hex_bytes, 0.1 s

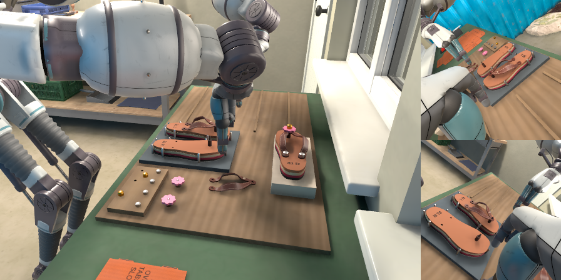R 30 356 691, -2 100 0, 6 0 100, 44, tips 21 14 154, 21 102 154, 9 54 93. L 103 362 979, 1 100 -1, 35 1 93, 47, tips 21 -12 154, 21 -104 155, 9 -54 93. Base. Camera 464, 0 47 88, 100 0 0

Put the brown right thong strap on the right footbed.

7B27468488017F07CEA1A80080080080080080080080080080080080080080080099B800800800800800800800800800800800800
